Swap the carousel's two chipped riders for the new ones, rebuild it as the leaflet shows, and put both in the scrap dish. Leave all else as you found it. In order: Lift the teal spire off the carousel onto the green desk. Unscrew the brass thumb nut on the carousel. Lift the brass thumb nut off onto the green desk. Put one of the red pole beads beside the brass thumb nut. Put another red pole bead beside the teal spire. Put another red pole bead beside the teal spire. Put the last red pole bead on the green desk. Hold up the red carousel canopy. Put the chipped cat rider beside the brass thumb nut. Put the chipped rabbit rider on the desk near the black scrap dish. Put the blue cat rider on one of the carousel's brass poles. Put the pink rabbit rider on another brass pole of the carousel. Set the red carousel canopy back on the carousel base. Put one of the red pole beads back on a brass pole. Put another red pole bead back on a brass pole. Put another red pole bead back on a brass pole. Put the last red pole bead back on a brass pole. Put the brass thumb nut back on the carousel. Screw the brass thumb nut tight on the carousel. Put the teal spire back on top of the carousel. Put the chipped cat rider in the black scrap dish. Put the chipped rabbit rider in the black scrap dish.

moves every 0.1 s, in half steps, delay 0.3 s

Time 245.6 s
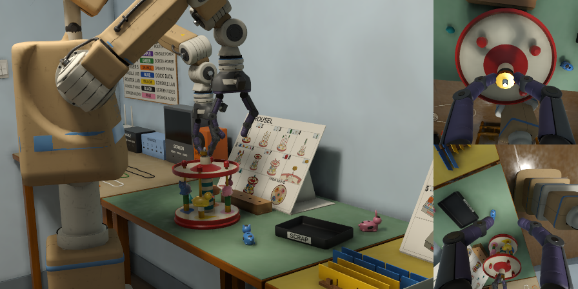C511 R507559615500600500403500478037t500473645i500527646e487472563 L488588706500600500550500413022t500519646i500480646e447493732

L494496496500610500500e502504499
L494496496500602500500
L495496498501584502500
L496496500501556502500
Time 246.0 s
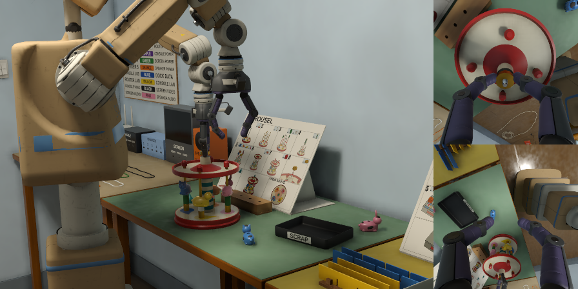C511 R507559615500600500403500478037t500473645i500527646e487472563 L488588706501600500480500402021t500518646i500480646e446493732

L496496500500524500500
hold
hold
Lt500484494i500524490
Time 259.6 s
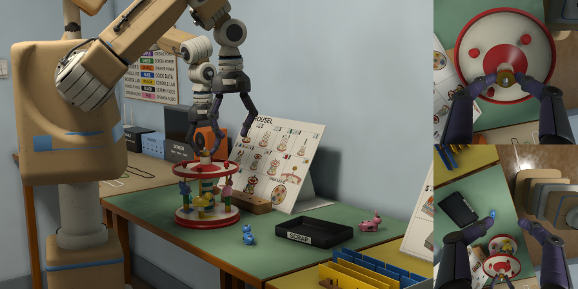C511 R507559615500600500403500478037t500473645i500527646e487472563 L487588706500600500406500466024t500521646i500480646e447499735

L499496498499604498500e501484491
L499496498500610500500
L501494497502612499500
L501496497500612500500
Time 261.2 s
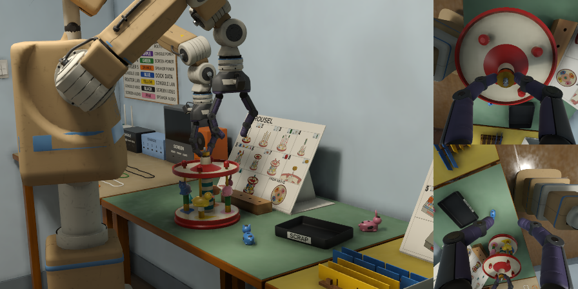C511 R506559615500600500403500478037t500473645i500527646e487472563 L487589706500600500576500564021t500519646i500481646e446493732

L499494492500610500500e503508501
L499496492500612500500e504498494
L499496492500610500500e504502498
L497496493500612500500
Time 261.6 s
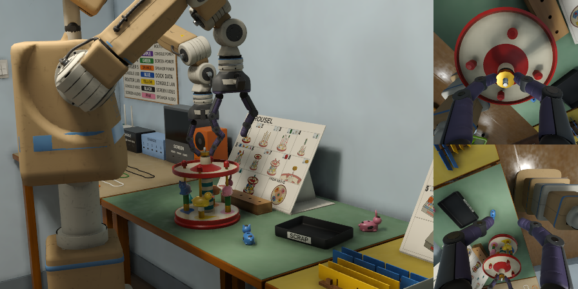C511 R507559615500600500403500478037t500473645i500527646e487472563 L487589706500600500599500487021t500519645i500481646e446494732

L498496494498612501500
L496496495498610501500e501506502
L496496495500610500500
L496496495500610500500
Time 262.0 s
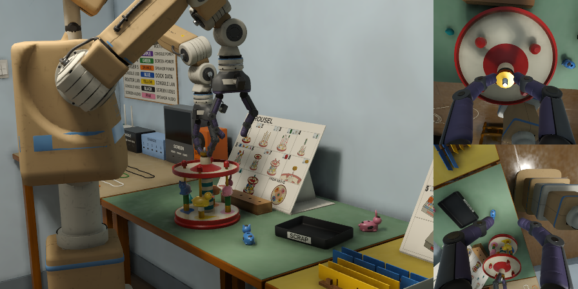C511 R507559615500600500403500478037t500473645i500527646e487472563 L487589706500600500556500417021t500519645i500481646e447494732

L497496497500604500500
L497496497500598500500
L497496497500570500500
L499496498500530500500
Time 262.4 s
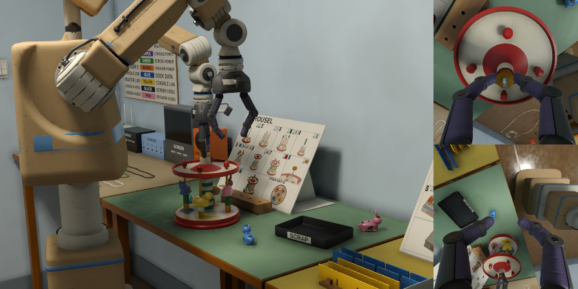C511 R507559615500600500403500478037t500473645i500527646e487472563 L487589706500600500476500403021t500519645i500481646e447493732

hold
hold
Lt500485494i500522491
Lt500496499i500506499
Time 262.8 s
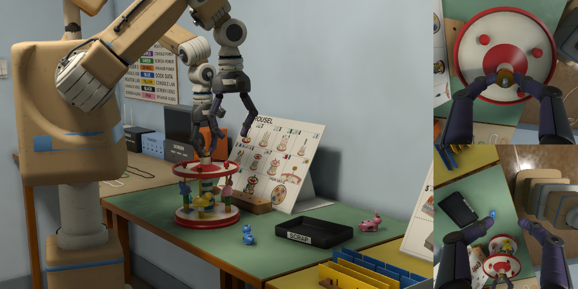C511 R506559615500600500403500478037t500473645i500527646e487472563 L487589706500600500432500427021t500519645i500481646e447492731

Lt500502500i500499500
Lt500503500i500496500
L497496497t500504500i500495500
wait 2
Lt500502500
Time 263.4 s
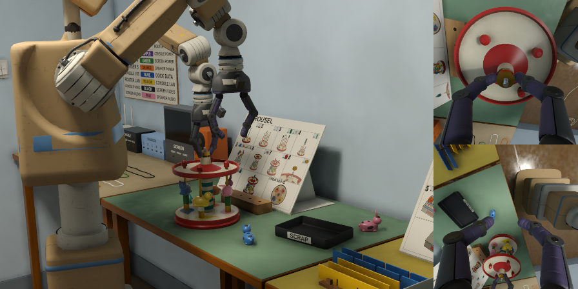C511 R507559615500600500403500478037t500473645i500527646e487472563 L487589706500600500432500427027t500522646i500479646e447491731

L499498498500486500500i500499500
L499498498500444500500i500499500
L497498497500408500500t500501500
L497496497500396500500
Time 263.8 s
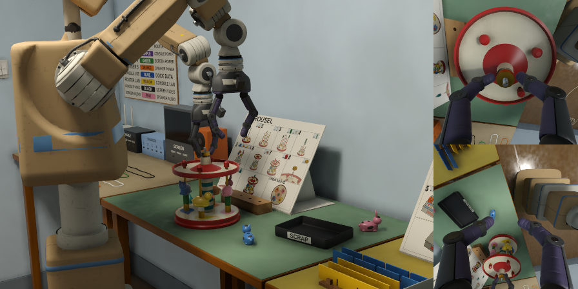C511 R507559615500600500403500478037t500473645i500527646e487472563 L487589706500600500432500427033t500525646i500475646e446491731

L497496499500392500500e503510503
L499498498500392500500
L498498496502392499500
L497498497502390499500
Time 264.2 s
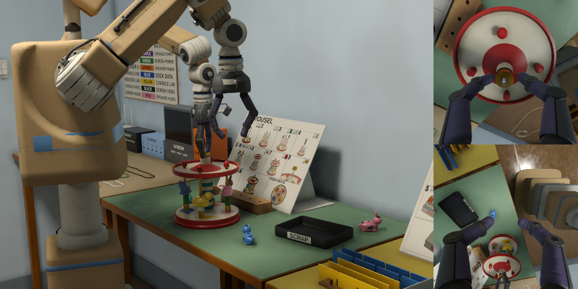C511 R507559615500600500403500478037t500473645i500527646e487472563 L487589705500600500494500400035t500526646i500474646e446494733

L497496499500390500500
L499496498500394500500
L498498496500390500500e504510500
L497498497500392500500
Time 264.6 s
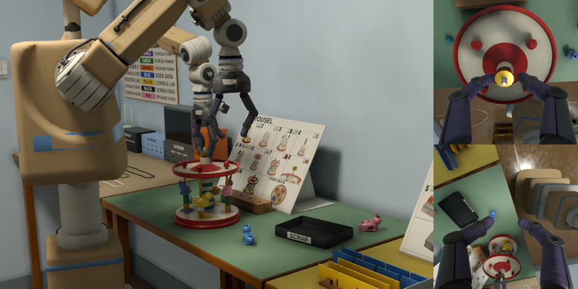C511 R507559615500600500403500478037t500473645i500527646e487472563 L487589705500600500563500422035t500527646i500474646e447497734

L497496497500392500500e502496495
L499496498500394500500
L499496498500392500500e504506498
L497498499500392500500e504496494
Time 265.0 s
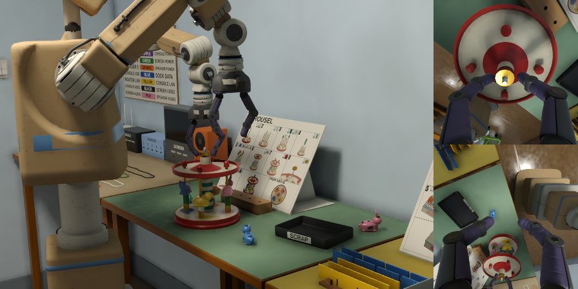C511 R507559615500600500403500478037t500473645i500527646e487472563 L487589705500600499600500504035t500527646i500474646e447499735

L497498497500390500500
L497496497500392500500
L497498499500392500500e506500493
L499498498500394500500
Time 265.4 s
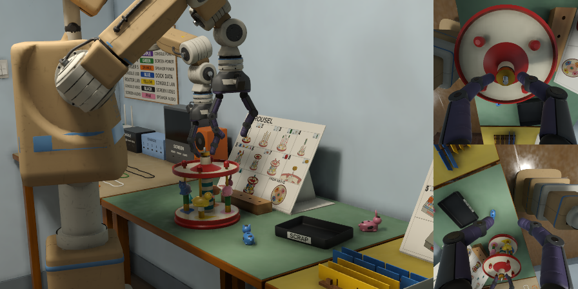C511 R507559615500600500403500478037t500473645i500527646e487472563 L487589706500600499573500569035t500527646i500474646e446498735

L498496496500392500500e505504496
L497496497500392500500e504496494
L499496498500390500500e504494494
L497498499500392500500
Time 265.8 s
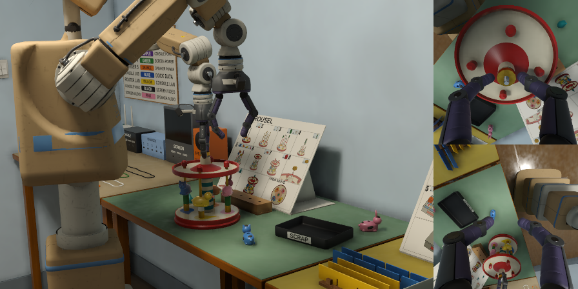C511 R507559615500600500403500478037t500473645i500527646e487472563 L487589706500600500489500599035t500527646i500474646e447499735

L497498497500392500500e504506498
L497498497500390500500e504498494
L498496496500392500500
L499496498500394500500
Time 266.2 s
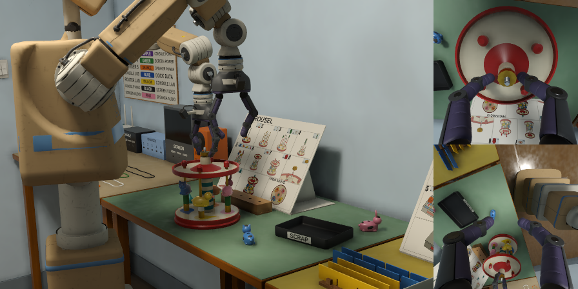C511 R507559615500600500403500478037t500473645i500527646e487472563 L487589706500600500419500559035t500527646i500474646e447499735

L497498499499404498500e503510501
L497498499499446498500
L497496497500484500500
hold
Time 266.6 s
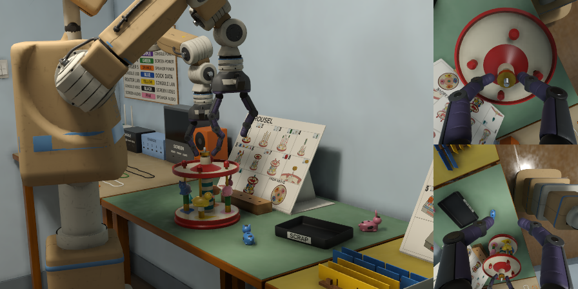C511 R507559615500600500403500478037t500473645i500527646e487472563 L487589706500600500400500490035t500527646i500474646e447500735

hold
Lt500495500i500505500
hold
Lt500495500
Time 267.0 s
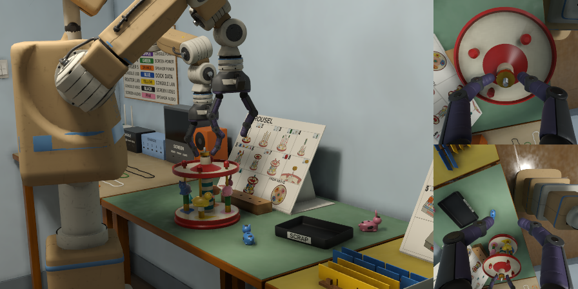C511 R507559615500600500403500478037t500473645i500527646e487472563 L487589706500600500406500467035t500527646i500474646e447500735

Lt500495500i500505500
Lt500498499i500504499
Lt500489496i500517494
Lt500481492i500529487
Lt500477490i500534483
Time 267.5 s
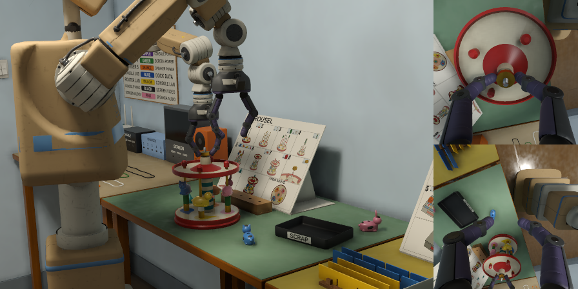C511 R507559615500600500403500478037t500473645i500527646e487472563 L487589705500600500406500467025t500521646i500479647e447500735

L497496499500514500500t500476489i500534482
L497496499500554500500t500474487i500537479
L498496501502592499500t500471485i500540476
L498496501502606499500
L500496500500610500500i500540476e501482491
L501496502500610500500
